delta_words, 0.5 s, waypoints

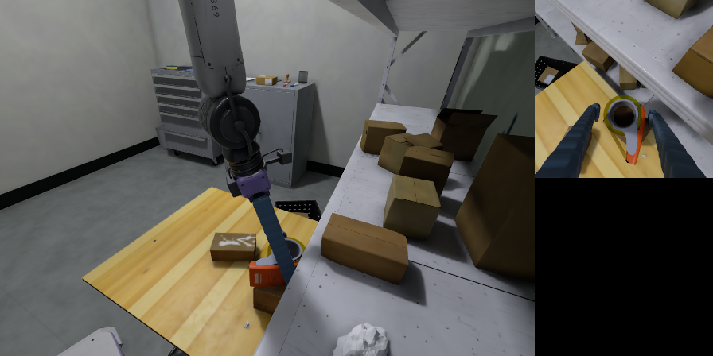R 56 501 451, 29 95 12, 21 6 -97, 140. Camera 620, 1 49 87, 100 -1 0

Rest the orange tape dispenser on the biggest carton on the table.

R left 4 up 14 near 2 tipaway 0 open 5
